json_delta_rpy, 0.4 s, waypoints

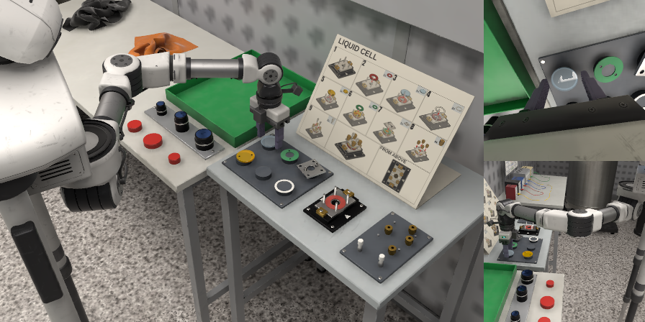R 747 234 35, 0 0 -100, 26 -97 0, 62. Base. Camera 188 -878 1006, 30 70 -64, 91 -42 -4

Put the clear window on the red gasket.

{"arm": {"position": {"x": -0.1, "y": 0.0, "z": 0.1}, "grip": 0.43}, "base": {"forward": 0.1, "left": 0.0, "turn_left": 0.0}}
